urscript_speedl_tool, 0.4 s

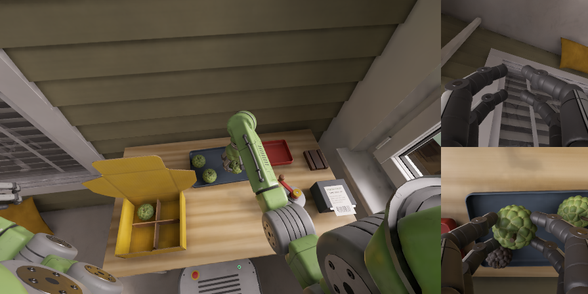R 66 701 392, 0 100 1, -99 0 -16, 38, tips 19 -27 146, 18 27 146, -18 28 146, -18 -27 146. L -669 594 208, -13 96 26, -90 0 -44, 16, tips 18 15 146, 18 -16 146, -18 -16 147, -18 16 147. Base. Camera 802, 0 82 57, 100 0 0

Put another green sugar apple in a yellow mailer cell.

speedl(in_tool([0.144, 0.153, -0.016, 0.03, -0.06, -0.12]), a=5) # right
rq_move(208) # right
set_thumb([0.000, 0.000, 0.000]) # right
set_index([0.000, 0.000, 0.000]) # right
set_middle([0.000, 0.000, 0.000]) # right
set_ring([0.000, 0.000, 0.000]) # right
speedl(in_tool([0.000, 0.000, 0.000, 0.00, 0.00, 0.00]), a=5) # left
rq_move(223) # left
set_thumb([0.000, 0.000, 0.000]) # left
set_index([0.000, 0.000, 0.000]) # left
set_middle([0.000, 0.000, 0.000]) # left
set_ring([0.000, 0.000, 0.000]) # left
set_base([0.000, 0.000, 0.000])
